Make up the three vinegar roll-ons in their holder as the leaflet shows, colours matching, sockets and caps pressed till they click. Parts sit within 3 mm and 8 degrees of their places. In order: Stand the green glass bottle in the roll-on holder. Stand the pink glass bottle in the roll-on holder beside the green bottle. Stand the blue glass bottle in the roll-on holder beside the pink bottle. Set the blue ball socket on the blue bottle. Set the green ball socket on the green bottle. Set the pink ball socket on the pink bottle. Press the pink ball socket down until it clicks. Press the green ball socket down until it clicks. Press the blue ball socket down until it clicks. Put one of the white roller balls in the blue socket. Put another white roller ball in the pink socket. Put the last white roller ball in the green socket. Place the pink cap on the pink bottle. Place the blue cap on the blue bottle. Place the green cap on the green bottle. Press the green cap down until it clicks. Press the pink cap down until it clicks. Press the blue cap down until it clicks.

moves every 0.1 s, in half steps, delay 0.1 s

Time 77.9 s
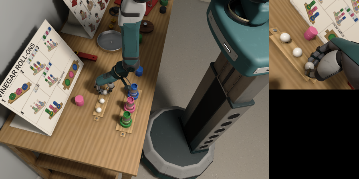C557 R485738400500600500400500500018t515528625i524561626m507560625e516598404

R514428488500498500500i499494498
R526416478500494500500t501511497m499496498
R541416468500492500500t502512497i499493498m499495498
R560424469500492500500
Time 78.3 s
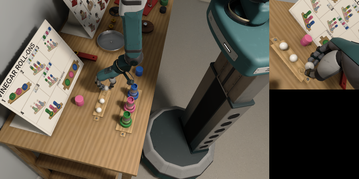C557 R488725398499600500400499499017t515528625i524561626m507560625e515584402

R572434474499492498500
R583448488
R588462502
R585484518500504500500
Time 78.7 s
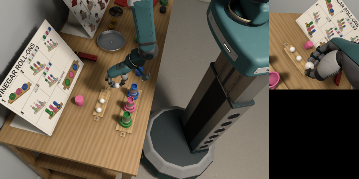C557 R502711393500600500400500494017t515528625i524561626m506560625e517571398

R574500527500506500500
R557514528502508499500
R538520523500508497500
R520522515
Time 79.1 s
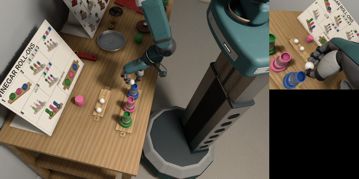C557 R517709397499600500400499497017t515528625i524561626m506560625e517574401

R508518506500502500500
R501510502i498492497m500497499
hold
hold
